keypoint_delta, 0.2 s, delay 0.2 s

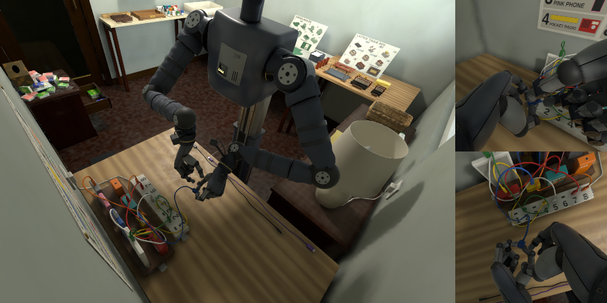R -37 645 473, 66 66 -36, -73 68 -9, 15, tips 15 26 124, 15 68 125, 6 43 74, -10 40 66, -21 39 60. L -35 703 442, -68 72 -11, -3 12 99, 5, tips 18 -33 106, 18 -60 108, 7 -45 63, -10 -42 56, -22 -42 51. Base. Camera 856, 9 72 69, 99 -12 0

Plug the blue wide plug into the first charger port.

R488530489504497499497503498t500500500i500500500m500500500r500500500l500500500 L500500500500499495500501505t500496498i501506497m500500500r500500500l500500500 B500500500
